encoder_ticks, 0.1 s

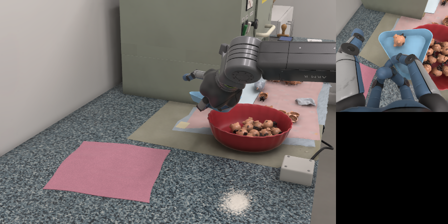R joints 89 -80 95 91 -145 -60 37, 532 208 878, 45 -61 -65, -74 14 -65, 50, tips 0 -86 147, 7 1 143, 0 -21 94, -5 1 143. Camera 265 1144 1256, 34 -86 -39, -93 -38 1
3066,1133,3125,3081,398,1366,2474,50,0,-86,147,7,1,143,0,-21,94,-5,1,143

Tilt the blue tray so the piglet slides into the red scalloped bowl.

3058,1166,3116,3115,425,1397,2471,49,0,-86,147,-4,0,136,0,-21,94,6,1,137
